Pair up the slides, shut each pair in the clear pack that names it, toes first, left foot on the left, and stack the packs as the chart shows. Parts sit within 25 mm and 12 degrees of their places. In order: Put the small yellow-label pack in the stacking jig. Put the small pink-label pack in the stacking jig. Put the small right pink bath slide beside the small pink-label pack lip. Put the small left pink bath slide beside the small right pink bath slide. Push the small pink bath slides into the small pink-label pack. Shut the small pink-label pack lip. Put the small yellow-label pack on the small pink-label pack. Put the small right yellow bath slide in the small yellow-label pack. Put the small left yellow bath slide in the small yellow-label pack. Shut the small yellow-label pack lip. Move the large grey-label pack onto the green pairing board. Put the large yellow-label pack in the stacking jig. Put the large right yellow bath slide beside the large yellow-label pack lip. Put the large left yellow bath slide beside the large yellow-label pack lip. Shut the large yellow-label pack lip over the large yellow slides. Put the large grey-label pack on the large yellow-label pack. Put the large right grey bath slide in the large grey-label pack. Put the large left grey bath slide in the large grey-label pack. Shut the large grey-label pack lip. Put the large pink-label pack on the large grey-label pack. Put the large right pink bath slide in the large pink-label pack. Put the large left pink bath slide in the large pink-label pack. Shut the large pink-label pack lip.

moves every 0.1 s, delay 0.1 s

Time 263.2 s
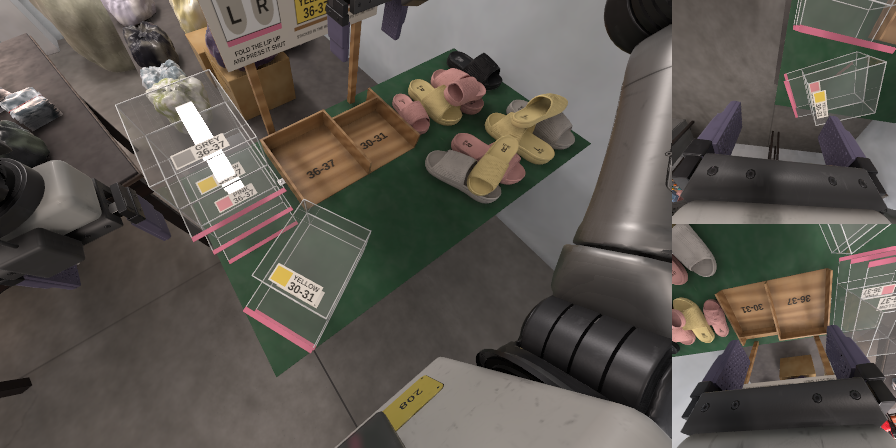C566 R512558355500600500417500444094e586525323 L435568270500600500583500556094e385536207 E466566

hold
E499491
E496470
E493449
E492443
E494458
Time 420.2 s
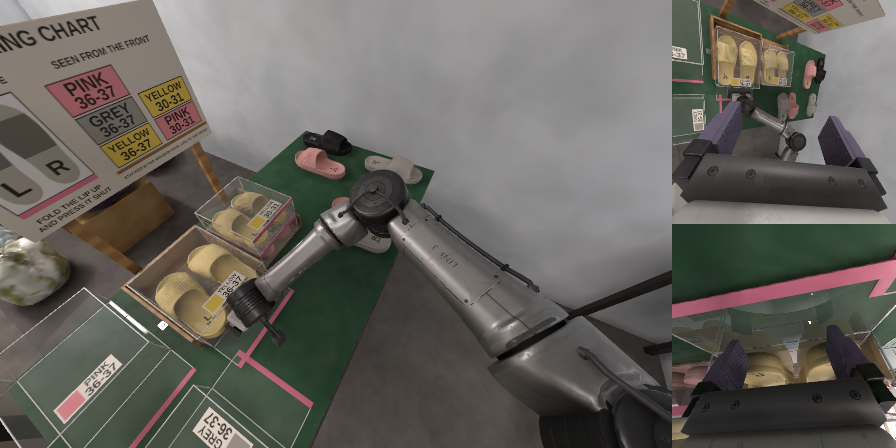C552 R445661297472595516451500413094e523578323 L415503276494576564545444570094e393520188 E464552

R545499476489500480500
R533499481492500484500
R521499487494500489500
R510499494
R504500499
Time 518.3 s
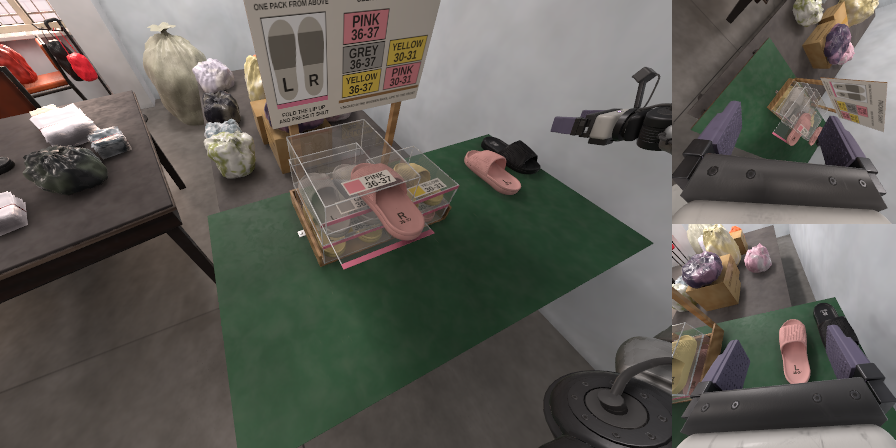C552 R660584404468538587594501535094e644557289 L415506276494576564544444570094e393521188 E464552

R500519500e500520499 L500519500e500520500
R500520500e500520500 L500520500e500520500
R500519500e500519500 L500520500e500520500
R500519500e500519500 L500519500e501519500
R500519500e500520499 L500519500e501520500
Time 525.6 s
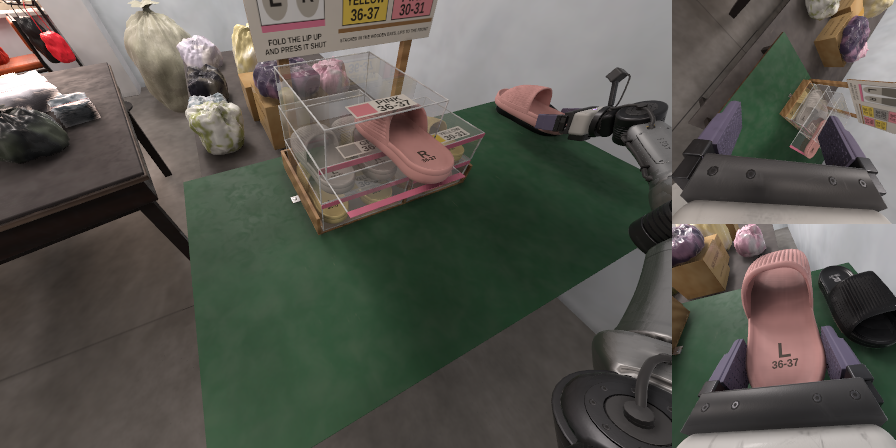C552 R656587415467538586593500536082e636571302 L415504276494576565544444570094e394520188 E464552

B509545475
B509551471
B508557468
B508562466
B507566464
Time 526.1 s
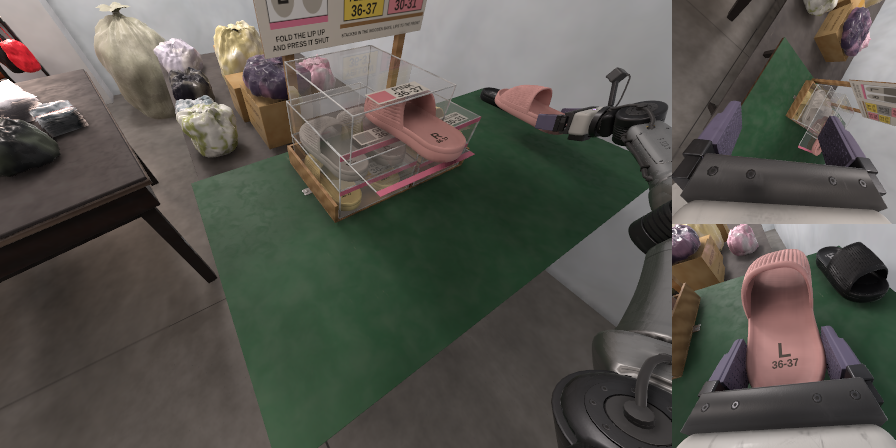C552 R656587415467538586593500536082e636571301 L415504276494576564544444570094e393520188 E464552

B504568462
B502568462
B501568462
B500567463
R500499501 B497565464
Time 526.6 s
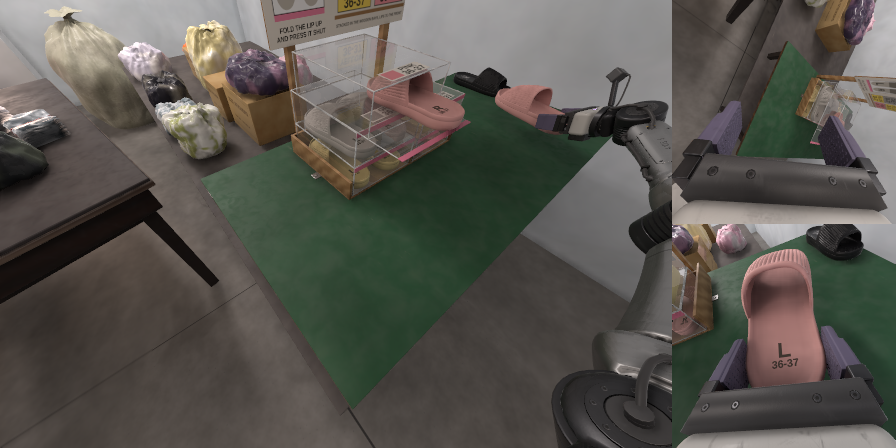C552 R656587415467538586593500536082e637571305 L415504276494576564544444570094e396520189 E464552

B495560467
B495555469
B494548472
B493541476
B494534481
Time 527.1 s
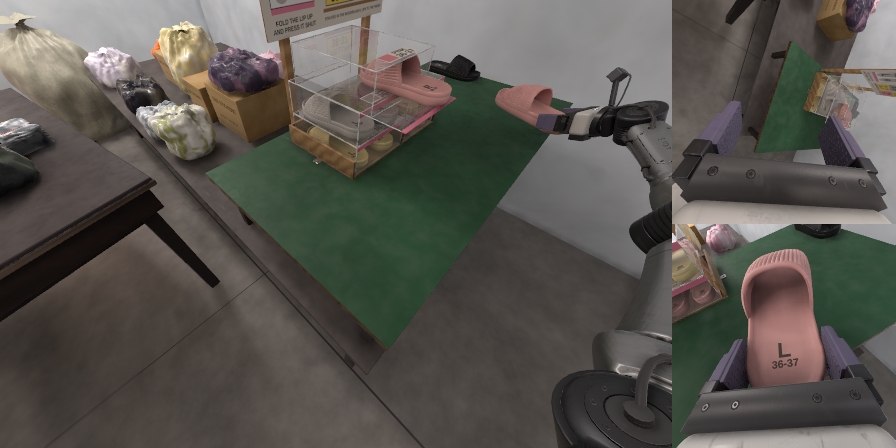C552 R656587415467538586593500536082e637571301 L415504276494576564545444570094e393520188 E464552

B496526486
B497517490
B498509495
hold
hold
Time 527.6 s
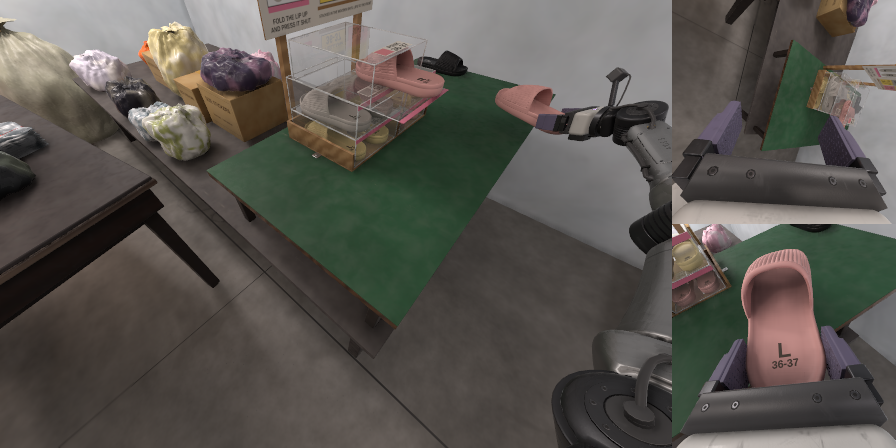C552 R656587415467538586593500536082e636571301 L415504276494576564545444570094e393520188 E464552

hold
hold
hold
hold
hold
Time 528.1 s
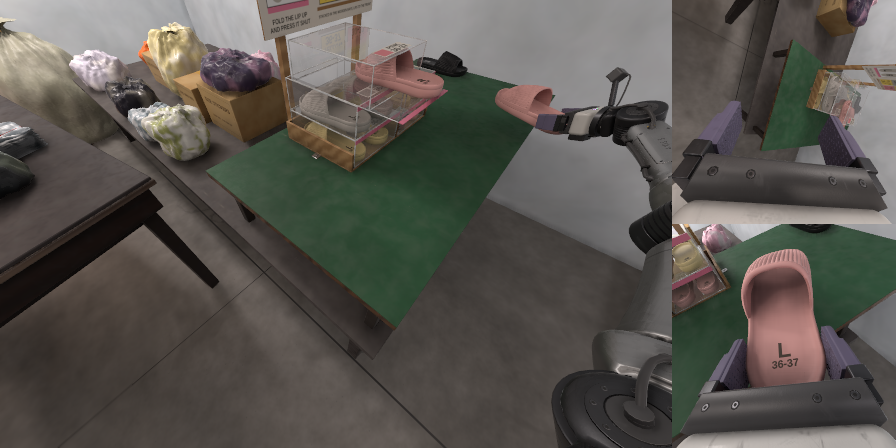C552 R656587415467538586593500536082e636571301 L415504276494576564545444570094e393520188 E464552

R500498500
R496493498
R492486494500499500500
R485474489500497500500
R478463484501496500500
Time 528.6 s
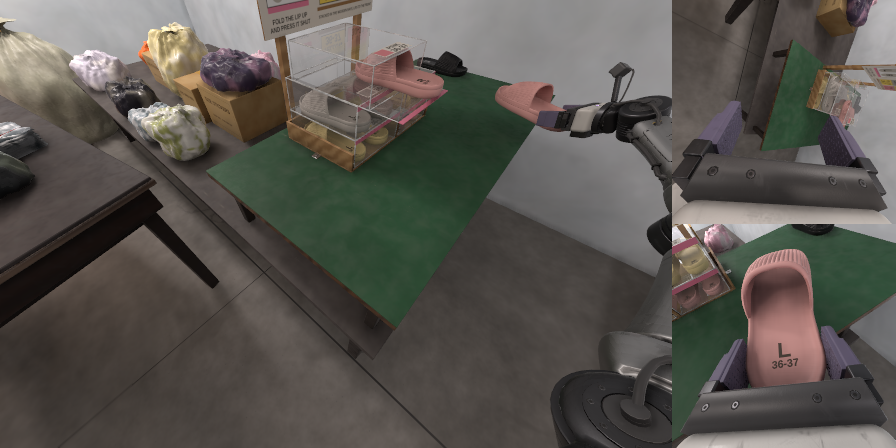C552 R652581412465538586593500537082e640565296 L415504276494576564545444570094e393520188 E464552

R472459480501495500500
R468461477500494500500
R463464475500493501500
R460467473500493501500
R458470471500493500500
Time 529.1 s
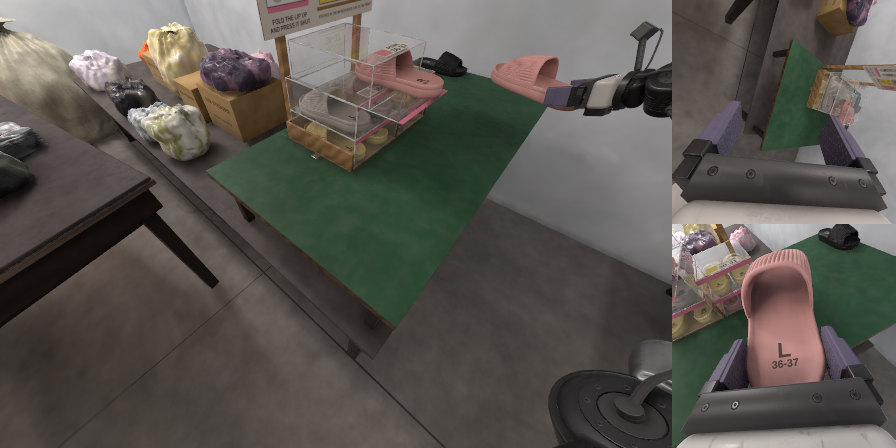C552 R634561399457538582588500547082e647549280 L415504276494576564544444570094e393520188 E464552

R457472470501492500500
R456475469501492500500
R455477469500492500500
R454479468500492501500
R454482468501492501500
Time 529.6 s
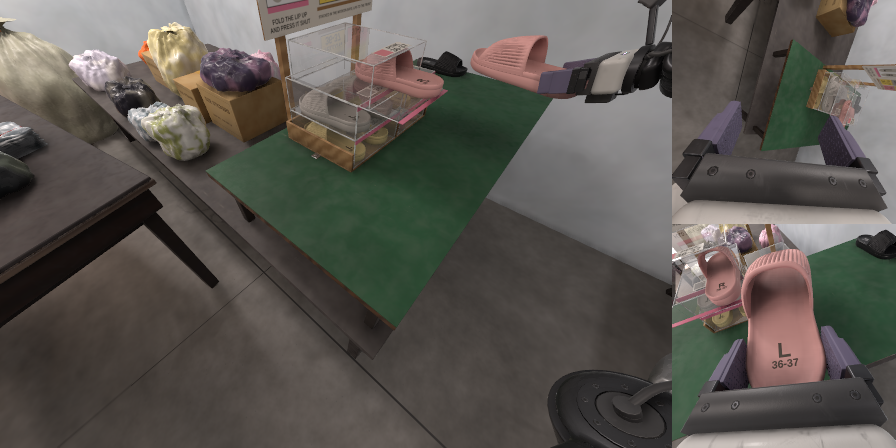C552 R612549384447538576582500557082e648539270 L415504276494576564544444570094e393520188 E464552

R453485467501492500500
R453488467500491500500
R453494467500491500500
R453500468500492501500
R457510470500493501500
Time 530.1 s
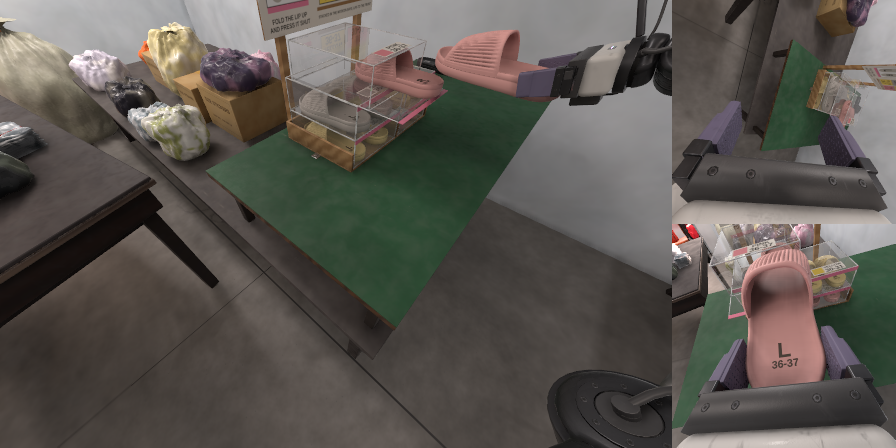C552 R584544365435538567572500570082e647530259 L415504276494576564544444570094e393520188 E464552

R463518474501493500500
R474517481501495500500
R484511489500497500500
R493505495
R498501499
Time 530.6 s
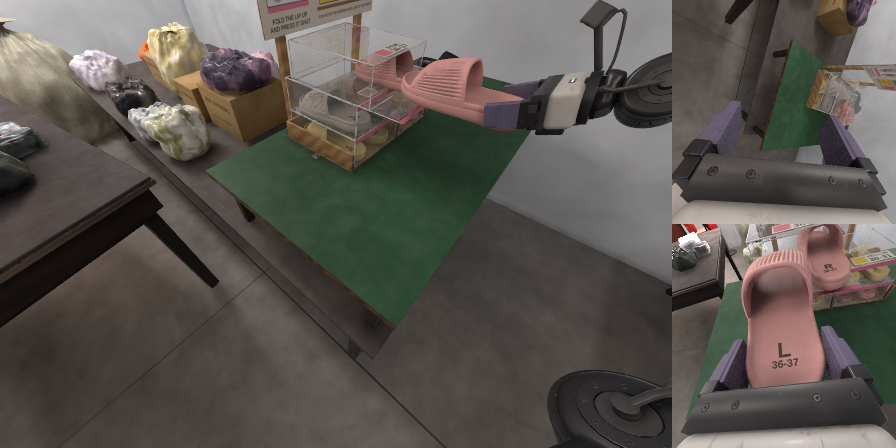C552 R571551356431538562567500575082e647529258 L415504276494576564545444570094e393520188 E464552

hold
hold
hold
R496502504
R491505509500499501500
R483509517
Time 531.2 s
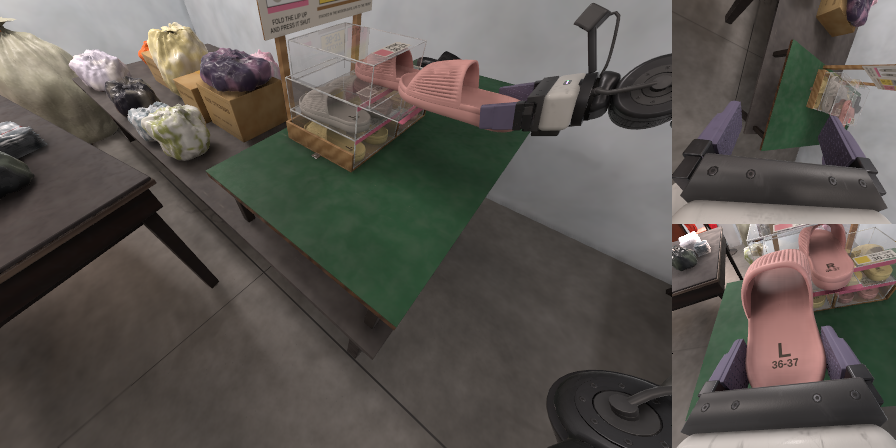C552 R569552357430538561566500575082e646529261 L415504276494576564544444570094e393520188 E464552

R477512523
R474512525501499500500
R473511525
R474509524
R475507522
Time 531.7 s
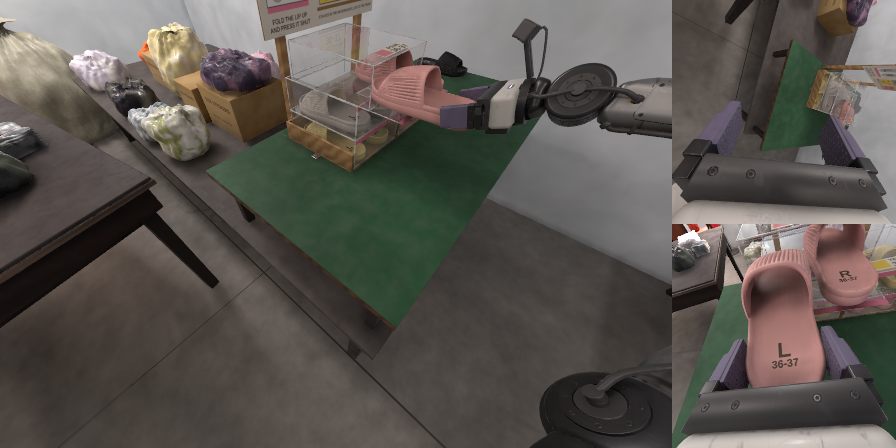C552 R557558369429537560565500576082e640528276 L415504276494576564544444570094e393520188 E464552

R475505521
R475503521
R476501521
R477500520
R477500520
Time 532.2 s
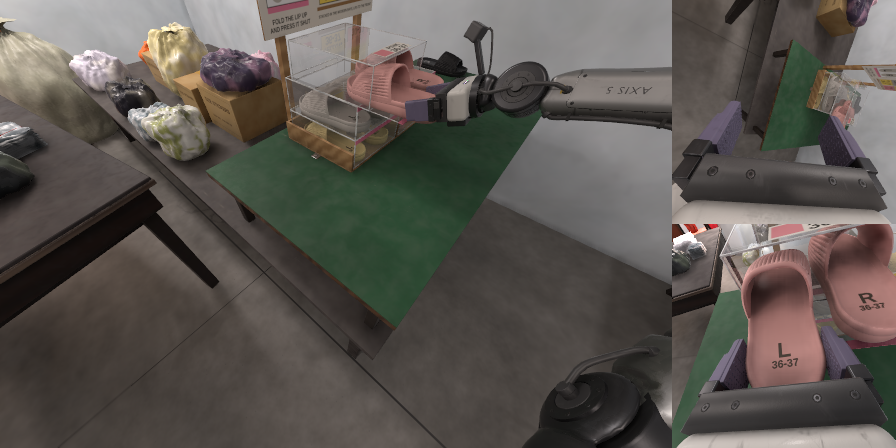C552 R542560382429537560565500576082e627525293 L415504276494576564544444570094e393520188 E464552

R476499520
R476499520
R478500519500500500510
R487500511
R496499503
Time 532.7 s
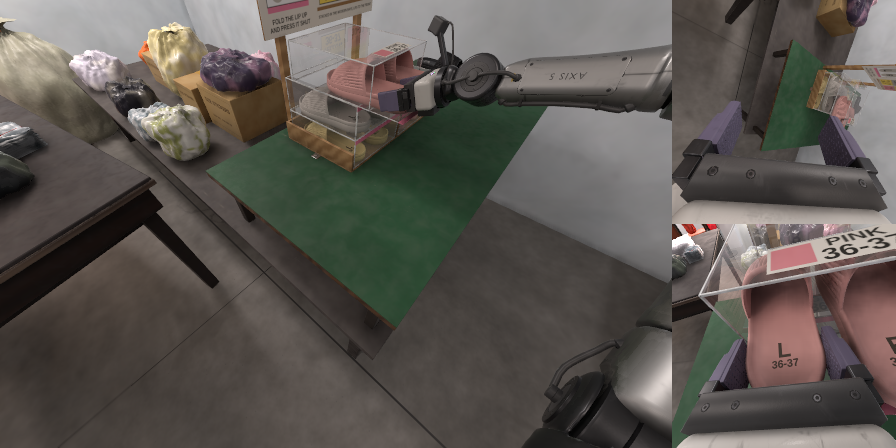C552 R531561391430538560565500576082e616525303 L415504276494576564545444570094e393520188 E464552

R500499500
hold
hold
hold
hold
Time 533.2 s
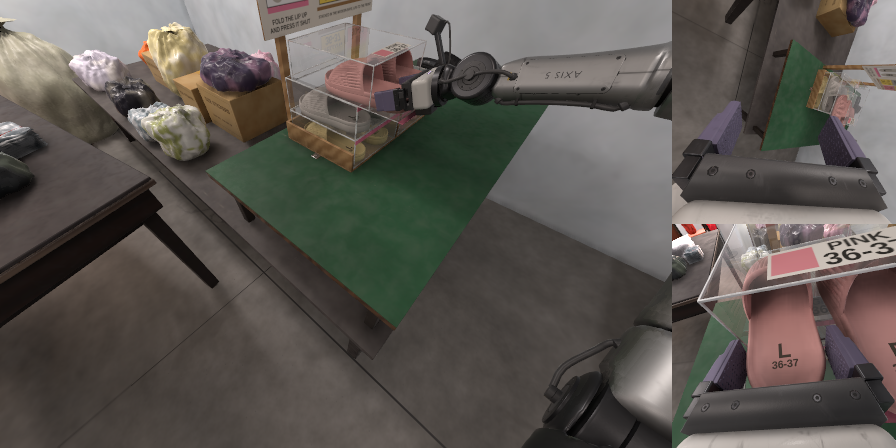C552 R531560392430537560565500576092e616525304 L415504276494576564545444570094e393520188 E464552

hold
R502495498
R504489497
R509483495498500498500
R515482493495500494500
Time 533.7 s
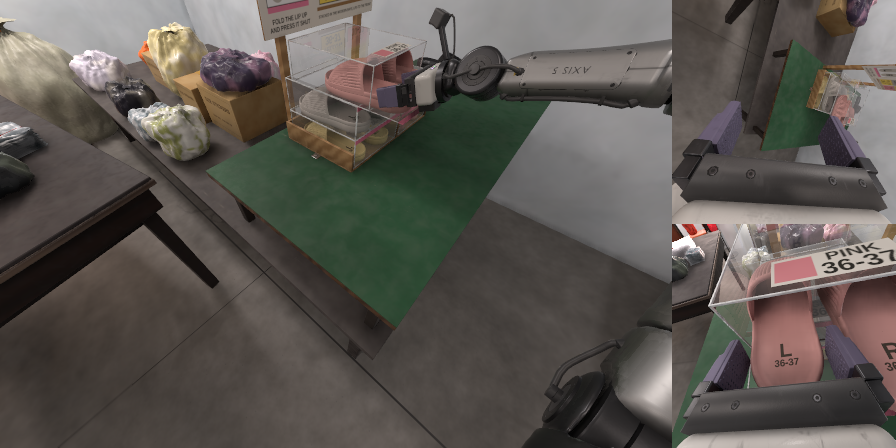C552 R533556390430539560565500576092e617523301 L415504276494576564545444570094e393520188 E464552

R521489493489500487500
R526500494483500480500
R528505495480501477500
R529506494479501476500
R530506494479500475500
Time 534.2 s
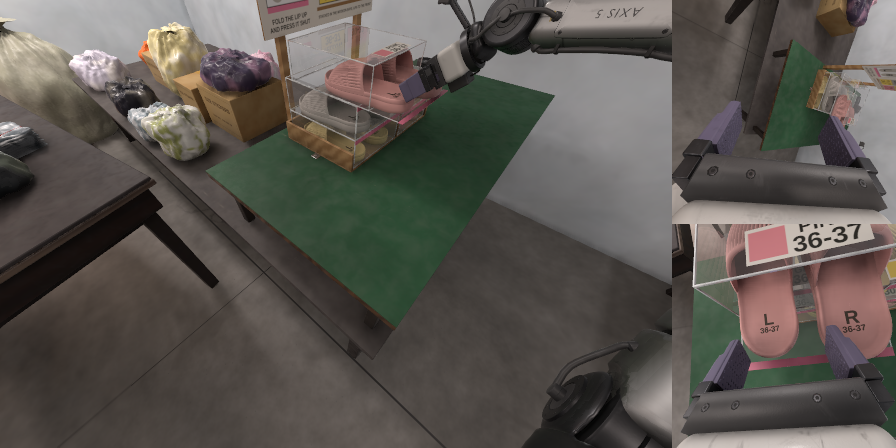C552 R547555386450576543565500576092e610510296 L415504276494576564544444570094e393520188 E464552

R530506494479500475500e476493510
R528507494481500477500e483503514
R524510495483501481500e487508516
R514518498489501487500e494512515
R503523502
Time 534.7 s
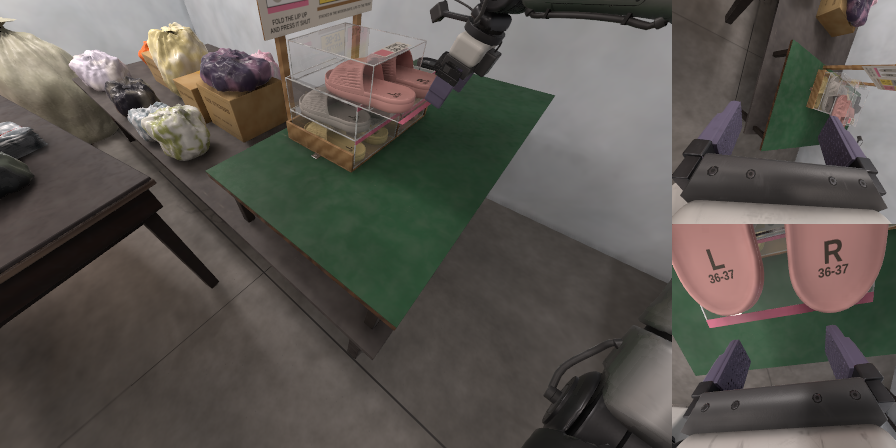C552 R560560384483597515566500575092e602512302 L415504276494576564544444570094e393520188 E464552

R491516510501500501500
R481505517504499505500
R476500521506500506500
R475498521506500507500
R476498520506500507500
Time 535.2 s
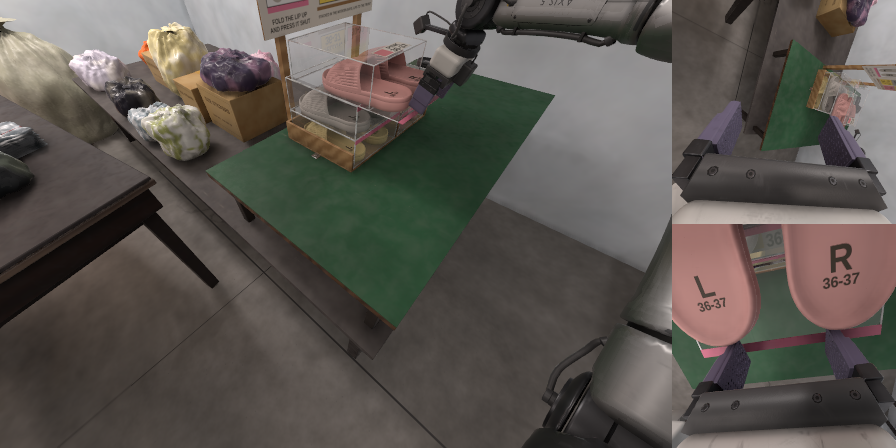C552 R552564391477595520566500575092e598515307 L415504276494576564544444570094e393520188 E464552

R477499520507500507500
R477498520507500508500
R478499519506500507500
R486499512
R498499503501500502500
